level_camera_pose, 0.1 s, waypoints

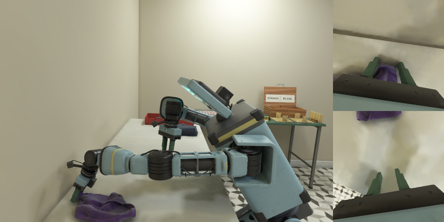R 14 398 1068, -10 99 -8, -63 0 78, 36. L -385 581 981, -44 90 5, 13 0 99, 54. Base. Camera 597, 0 19 98, 100 -3 0
R503599517490599492437500578036 L404645495456590505513500599054 B500500500

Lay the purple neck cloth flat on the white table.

L404646495457590504513501599039
